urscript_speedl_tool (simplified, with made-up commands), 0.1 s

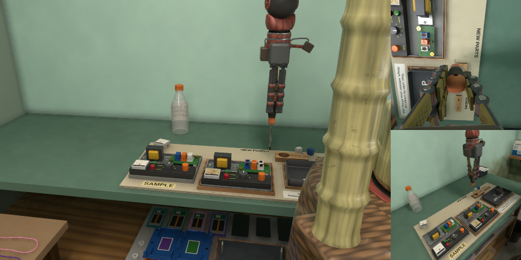R 226 301 948, 0 100 0, 9 0 100, 26. Base. Camera 1375, 0 37 93, 100 1 0

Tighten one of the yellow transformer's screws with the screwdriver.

speedl(in_tool([0.045, -0.015, -0.100, 0.01, -0.01, -0.35]), a=5)
rq_move(223)
set_base([0.000, 0.000, 0.00])
